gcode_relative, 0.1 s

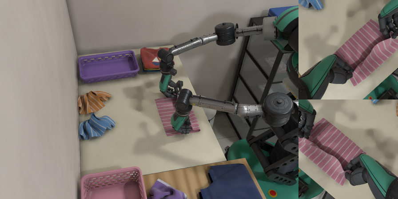R 578 -220 793, -67 8 -74, 74 16 -66, 0, tips 14 43 122, 22 55 125, 4 53 125, -13 48 122, -27 50 109. L 583 -16 798, -66 -6 -75, -75 19 64, 0, tips 17 -43 124, 25 -52 126, 4 -47 126, -13 -47 122, -27 -49 109. Base. Camera 926 780 1772, -15 -70 -69, -98 20 0

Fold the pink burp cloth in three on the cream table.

T1 G91 G1 X1.8 Y1.0 Z-2.3
T2 G91 G1 X2.7 Y0.3 Z-2.6
